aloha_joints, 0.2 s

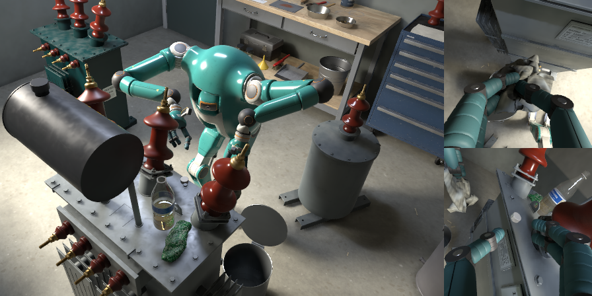R joints 98 37 -66 119 26 -54 111, 489 172 1029, 55 76 -34, 72 -23 65, 39, tips 0 -29 146, 12 28 147, -12 28 147. L joints 52 121 -31 136 -94 57 -26, 419 380 952, 42 9 -90, 20 -98 -1, 0, tips 0 5 142, 12 -6 145, -12 -8 145. Torso joints 415. Camera 1306 974 1996, -61 -45 -65, -63 77 6
[0.901, 2.115, -0.549, 2.375, -1.647, 0.998, -0.454, 0.00, 0.000, 0.005, 0.142, 0.012, -0.006, 0.145, -0.012, -0.008, 0.145, 1.715, 0.652, -1.148, 2.079, 0.453, -0.946, 1.932, 0.31, 0.000, -0.029, 0.146, 0.012, 0.028, 0.147, -0.012, 0.028, 0.147, 0.415]

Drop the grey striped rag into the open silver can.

[0.810, 2.076, -0.658, 2.364, -1.792, 0.895, -0.418, 0.00, 0.000, -0.010, 0.134, 0.012, 0.007, 0.139, -0.012, 0.007, 0.138, 1.672, 0.524, -1.126, 2.037, 0.322, -1.109, 2.052, 0.31, 0.000, -0.029, 0.146, 0.012, 0.028, 0.147, -0.012, 0.028, 0.147, 0.415]
